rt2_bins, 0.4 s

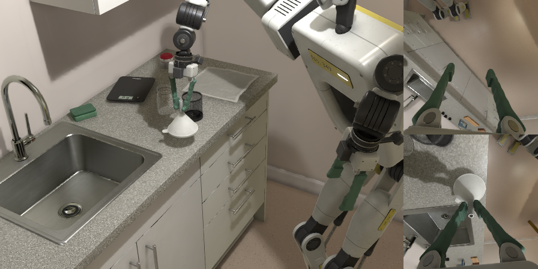R 482 -400 156, 18 14 -97, -61 79 1, 15. L 401 423 330, 6 -25 -97, 29 93 -22, 84. Camera 1098 1245 1171, -32 -77 -55, -91 41 -4

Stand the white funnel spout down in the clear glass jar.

0 128 130 147 136 126 131 255 135 123 122 96 101 90 154
